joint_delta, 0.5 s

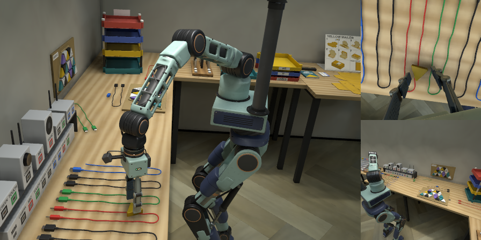R joints -61 63 10 66 -12 51 36, 282 576 44, 0 0 -100, 60 -80 0, 64. Torso joints 361. Base. Camera -25 1461 788, 17 -89 -43, -97 -22 7

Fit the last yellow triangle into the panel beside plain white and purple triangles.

R498511497494500495505500 B500500500
